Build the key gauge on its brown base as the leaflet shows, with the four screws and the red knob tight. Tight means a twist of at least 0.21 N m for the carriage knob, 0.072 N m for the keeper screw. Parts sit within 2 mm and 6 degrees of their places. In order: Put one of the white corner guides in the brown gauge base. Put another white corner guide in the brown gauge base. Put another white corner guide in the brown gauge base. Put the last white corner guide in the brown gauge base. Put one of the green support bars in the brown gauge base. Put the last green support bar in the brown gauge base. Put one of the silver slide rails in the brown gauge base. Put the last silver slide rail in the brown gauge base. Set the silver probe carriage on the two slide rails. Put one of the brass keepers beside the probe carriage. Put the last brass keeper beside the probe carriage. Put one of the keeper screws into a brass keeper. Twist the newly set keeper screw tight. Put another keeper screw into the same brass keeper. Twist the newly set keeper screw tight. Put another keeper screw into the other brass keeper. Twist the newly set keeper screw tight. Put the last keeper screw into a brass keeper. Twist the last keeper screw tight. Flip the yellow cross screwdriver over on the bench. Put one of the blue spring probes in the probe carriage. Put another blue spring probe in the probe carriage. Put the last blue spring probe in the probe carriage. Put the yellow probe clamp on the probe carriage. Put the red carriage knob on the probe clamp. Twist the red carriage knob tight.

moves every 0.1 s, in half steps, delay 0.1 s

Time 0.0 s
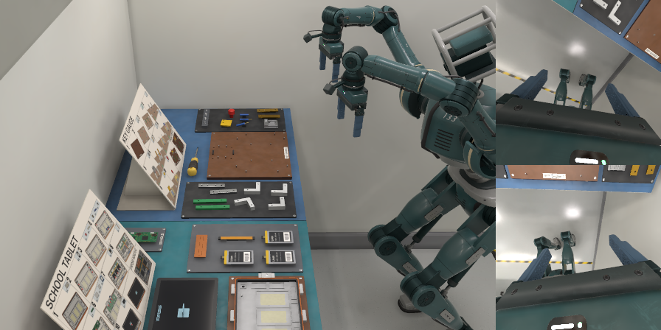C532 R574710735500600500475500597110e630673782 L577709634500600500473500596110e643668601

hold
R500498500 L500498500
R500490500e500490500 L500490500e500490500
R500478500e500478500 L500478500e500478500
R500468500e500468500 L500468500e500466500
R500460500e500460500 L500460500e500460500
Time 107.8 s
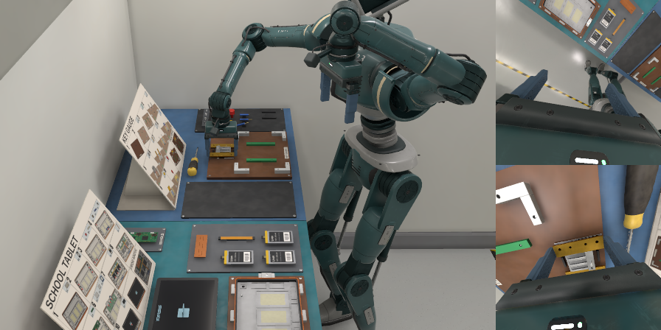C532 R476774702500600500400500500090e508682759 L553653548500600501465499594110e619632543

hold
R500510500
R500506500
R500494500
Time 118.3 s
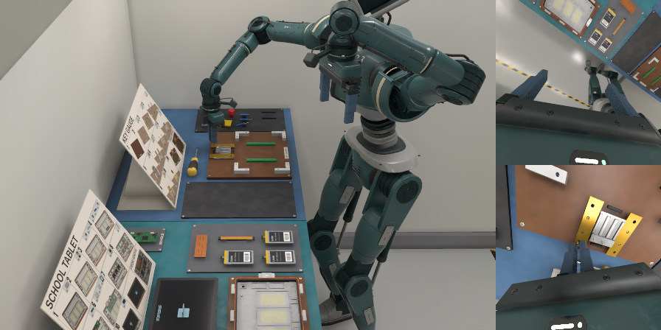C532 R467770722500600500552500414007e513678768 L552653548500600501465499594110e619632543

R504502500
R504502498
R502502496
R500502496
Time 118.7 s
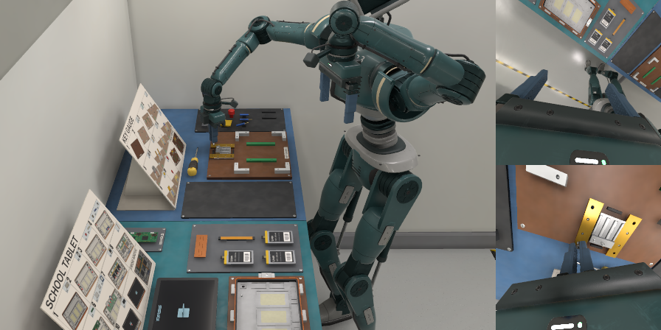C532 R468770722500600500551500414007e514678768 L552653548500600501465500594110e619632543

R498502496
R496500500
R496500502
hold
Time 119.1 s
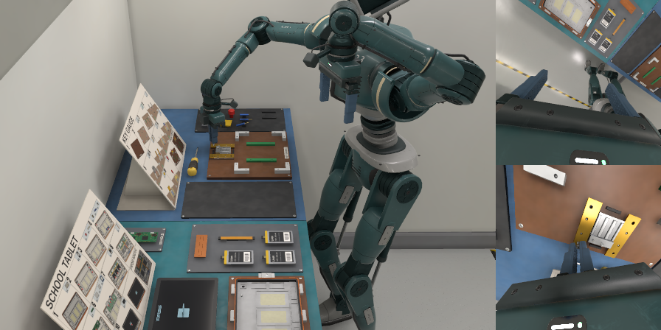C532 R468770721500600500551500414007e513678768 L552653548500600501465500594110e619632543

R498500502
R500502502
R502502500
hold
hold
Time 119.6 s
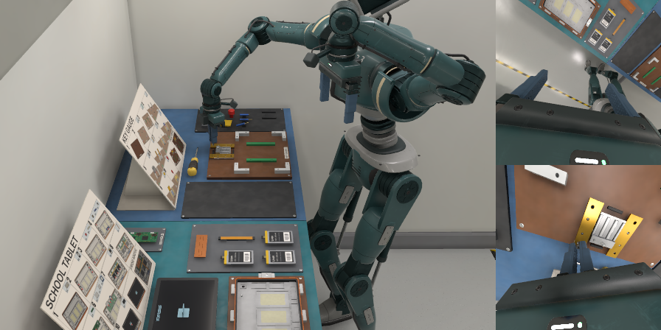C532 R467771722500600500551500414007e513679768 L552653548500600501465500594110e619632543

hold
R500506500
R500510500
R500514500
R500512500500508500500
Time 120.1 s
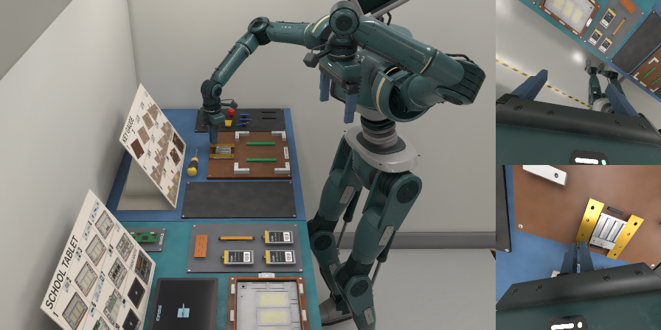C532 R468772722500600500551500414007e513679768 L552653548500600501465500594110e619632543

R500508500500546500500
R498504500500586500500
R498504500500608500500e496500496
R500504500500614500500
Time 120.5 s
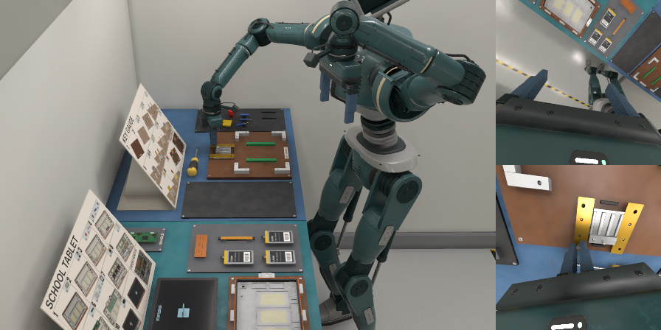C532 R468773722500600500523500403007e513680767 L553653548500600501465499594110e619632543

R500504500500612500500
R500504500500614500500
R500504500500612500500
R498502500500612500500e498500498
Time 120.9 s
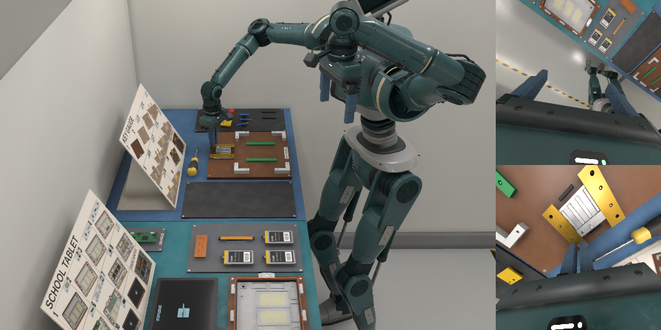C532 R468773722500600500444500417007e513680767 L553653548500600501465499594110e619632543

R498504500500612500500
R500504500500612500500
R500504500500614500500
R500504500500614500500e498500498
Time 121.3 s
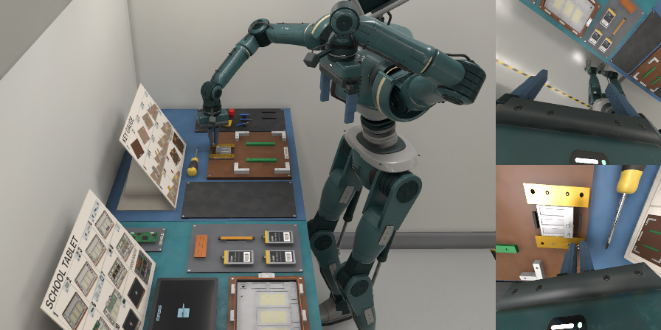C532 R468773722500600500401500483007e514681767 L553653548500600501465500594110e619632543

R500502500500614500500
R500502500500612500500
R500502500500612500500
R500502500500612500500
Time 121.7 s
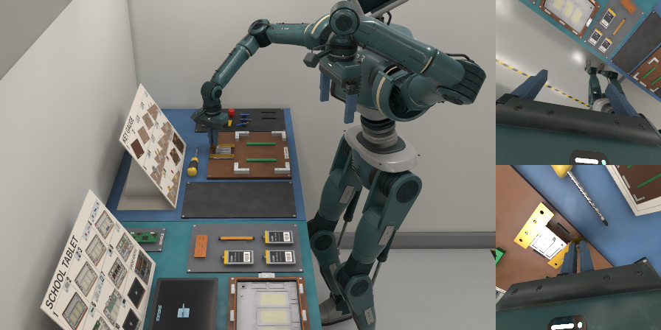C532 R468773722500600500421500561007e514681768 L552653548500600501465500594110e619632543

R500502500500612500500e500500500
R500502500500612500500
R500502500500612500500
R500502500500610500500
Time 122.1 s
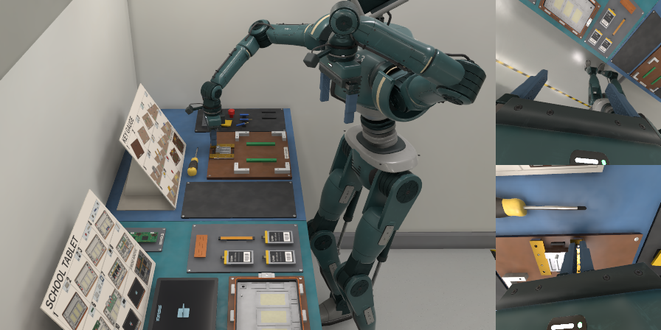C532 R468773722500600500491500600007e514682768 L552653548500600501465499594110e619632543

R500502500500610500500e498500498
R500502500500612500500
R500502500500612500500
R500502500500610500500
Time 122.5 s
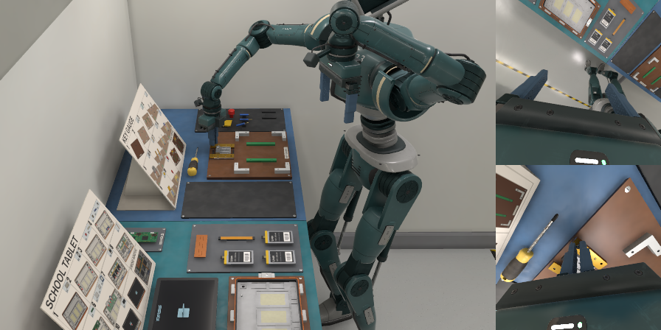C532 R468773722500600500566500575007e514682768 L552653548500600501465500594110e619631543

R500502500500610500500e500500500
R500502500500610500500
R500502500500614500500
R500502500500606500510
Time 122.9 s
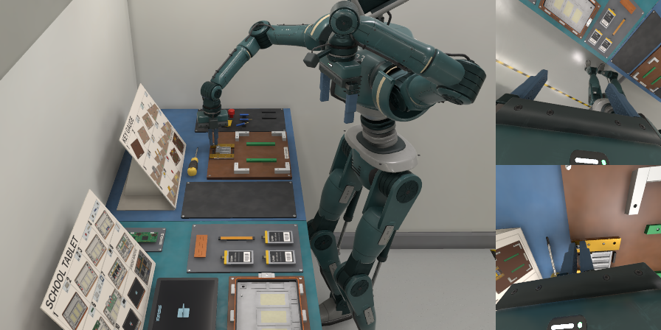C532 R468773722500600500600500504007e514683768 L552653548500600501465500594110e619632543

R500502500500566500505
R500502500502526500500
hold
hold
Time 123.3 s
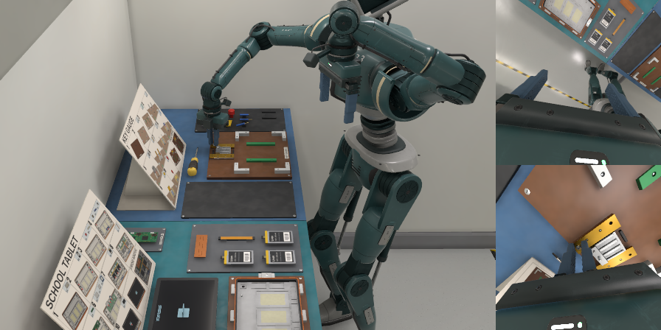C532 R468774722500600500589500455012e515684768 L552653548500600501465500594110e619632543

hold
R498498500498454500500e498492500
R498496500498408500500
R500496500500390500500
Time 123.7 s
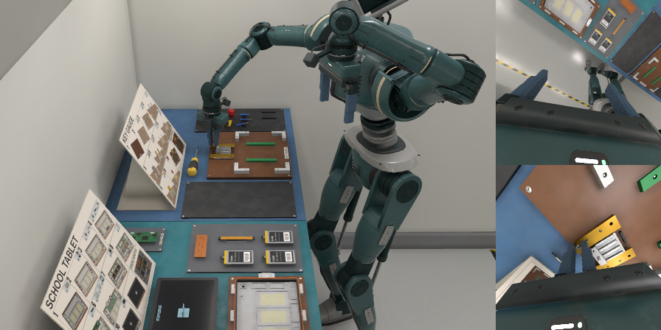C532 R467773721500600500594500467012e515683768 L552653548500600501465500594110e619631543

R502496500500388500500
R500496500500386500500e500492502
R500496502500386500500
R500498500500386498500
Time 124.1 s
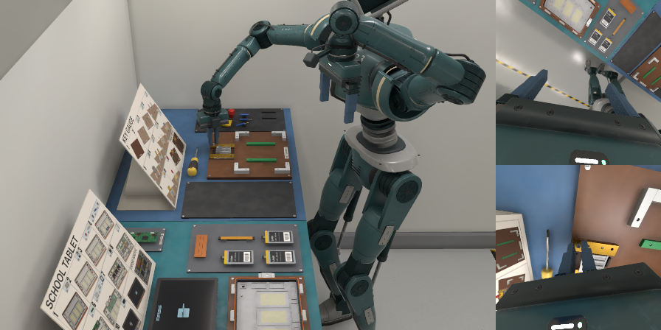C532 R467772722500600500589500546012e515682768 L552653548500600501465500594110e619632543

R500500500500388498500
R500502500500388500500e496494498
R500500500500388500500
R500498500500388500500
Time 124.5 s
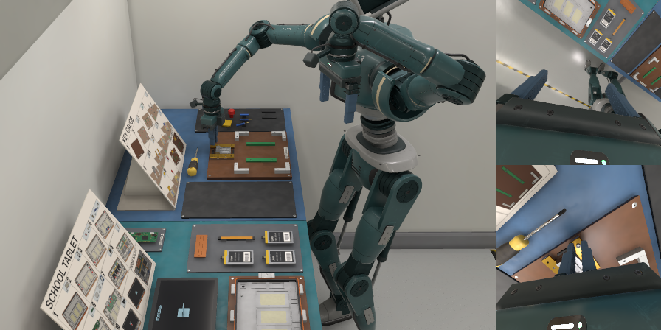C532 R468772722500600500526500597012e514682768 L552653548500600501465500594110e619632543

R500500500500386500500
R500502500500388500500
R498500500500388500500e494494495
R498500500500386500500
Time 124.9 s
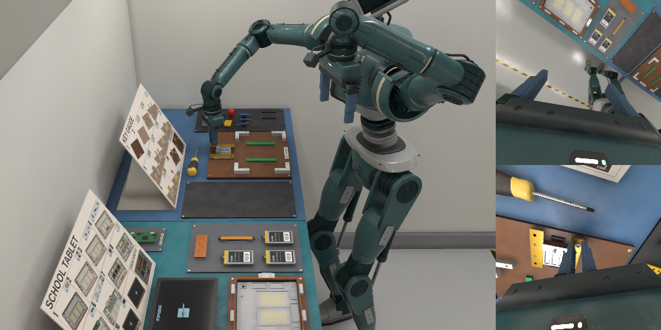C532 R468772722500600500447500585012e514682768 L552653548500600501465500594110e619632543

R500498500500386500500
R502500500500388498500
R500500500500386498500
R498500500500386500500e498496498
